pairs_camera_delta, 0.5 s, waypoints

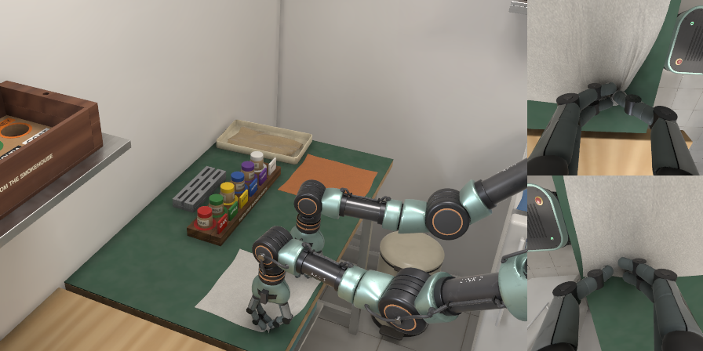R 104 251 1637, -4 84 54, -90 -27 35, 9, tips 0 -11 143, 12 12 145, -12 18 145. L 13 350 1484, -3 84 54, 90 26 -35, 0, tips 0 7 139, 12 -7 142, -12 -9 143. Base. Camera 1106, 2 -84 -54

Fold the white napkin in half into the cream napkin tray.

R: position x=+1 y=+5 z=+3 rotation rx=-0.2 ry=+0.3 rz=-0.3 grip=-1 thumb thumb_x=+0 thumb_y=+2 thumb_z=+3 index index_x=+0 index_y=-4 index_z=+2 middle middle_x=+0 middle_y=+6 middle_z=+2 | L: position x=+2 y=+7 z=+3 rotation rx=-0.2 ry=+0.2 rz=-0.3 thumb thumb_x=+0 thumb_y=-9 thumb_z=-2 index index_x=+0 index_y=+10 index_z=-2 middle middle_x=+0 middle_y=+11 middle_z=-3 | base forward=+0 left=+0 turn_left=+0.0
